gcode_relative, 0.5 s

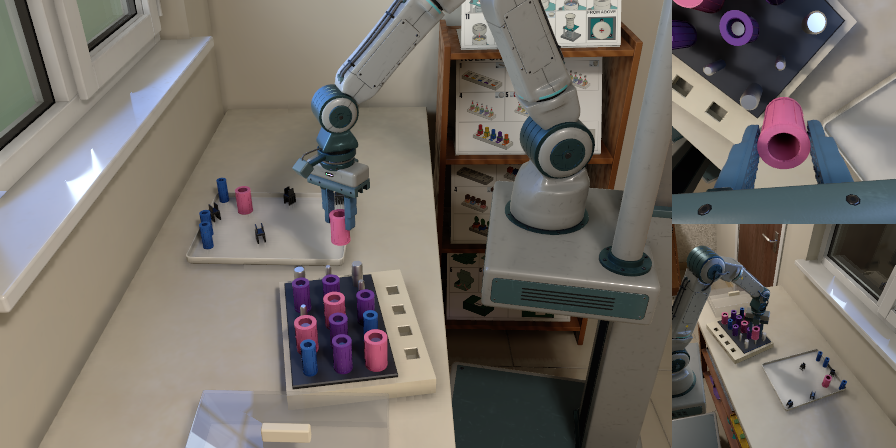R 445 194 176, 0 0 -100, 92 -39 0, 38. Base. Camera 152 1232 841, 24 -81 -53, -97 -25 -5

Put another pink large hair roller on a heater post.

G91 G1 X-27.2 Y16.3 Z-14.2 A-0.1 B-0.2 C1.9 S29.7
